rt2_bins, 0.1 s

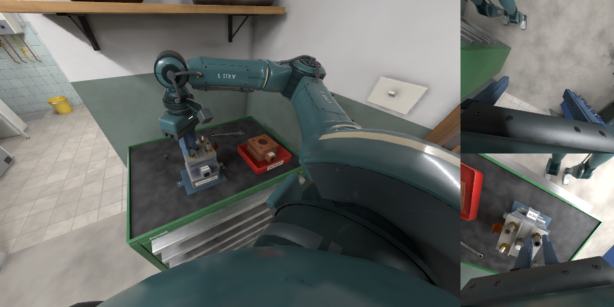R 413 -225 172, 0 0 -100, -33 94 0, 20. L 351 416 275, 0 0 -100, 0 100 0, 110. Base. Head -46 42. Camera 88 -60 461, 52 -53 -67, -72 -70 0

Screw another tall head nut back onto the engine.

0 128 128 128 128 128 106 234 128 128 128 128 128 128 0 128 128 128 128 128
